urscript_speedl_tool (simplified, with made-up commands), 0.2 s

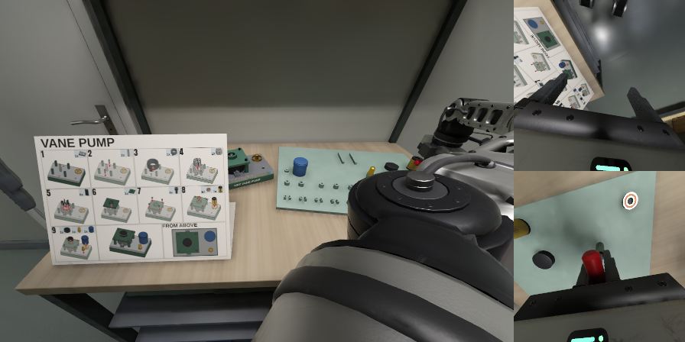R 530 357 460, 0 100 0, -12 0 -99, 17. L -309 150 105, 0 100 0, -61 0 -79, 110. Base. Head -52 36. Camera 438, 0 59 81, 100 0 0

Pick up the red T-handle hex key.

right: speedl(in_tool([0.001, -0.001, -0.190, 0.00, 0.00, 0.00]), a=5)
right: rq_move(255)
left: speedl(in_tool([0.000, 0.000, 0.000, 0.00, 0.00, 0.00]), a=5)
left: rq_move(0)
set_base([0.000, 0.000, 0.00])
set_head([0.00, 0.00])
